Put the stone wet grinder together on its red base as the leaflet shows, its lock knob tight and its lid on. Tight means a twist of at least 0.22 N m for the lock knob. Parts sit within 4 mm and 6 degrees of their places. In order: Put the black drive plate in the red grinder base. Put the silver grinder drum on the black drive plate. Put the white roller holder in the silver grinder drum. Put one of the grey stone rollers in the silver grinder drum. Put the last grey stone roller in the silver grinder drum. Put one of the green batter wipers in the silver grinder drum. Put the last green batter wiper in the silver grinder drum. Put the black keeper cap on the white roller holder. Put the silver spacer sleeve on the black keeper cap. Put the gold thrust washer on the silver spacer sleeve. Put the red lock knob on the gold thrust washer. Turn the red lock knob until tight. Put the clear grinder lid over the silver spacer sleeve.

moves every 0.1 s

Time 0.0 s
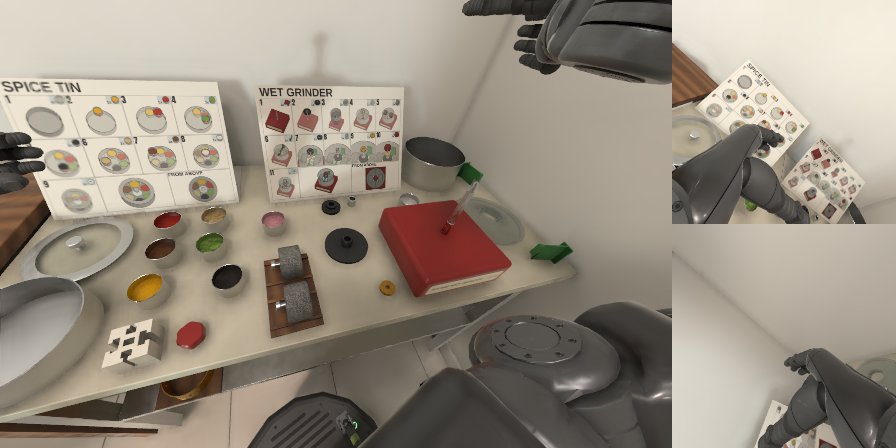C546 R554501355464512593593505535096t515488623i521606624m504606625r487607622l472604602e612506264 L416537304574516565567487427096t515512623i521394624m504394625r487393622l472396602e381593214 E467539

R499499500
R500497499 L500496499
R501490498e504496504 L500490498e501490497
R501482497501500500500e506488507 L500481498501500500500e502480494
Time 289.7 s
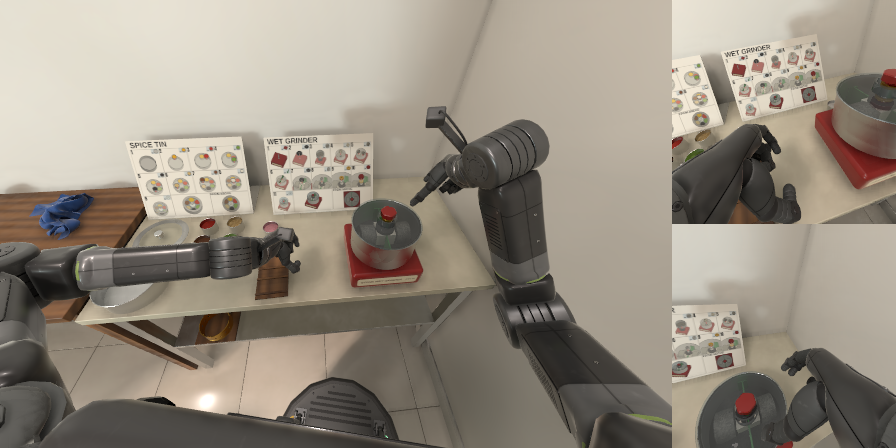C547 R547580355465590526560500580080t515499625i523594625m506595626r490540566l479539560e583600290 L472624340547588506514500401029t516484607i516423608m506457574r490460566l479461559e377571291 E507547

done
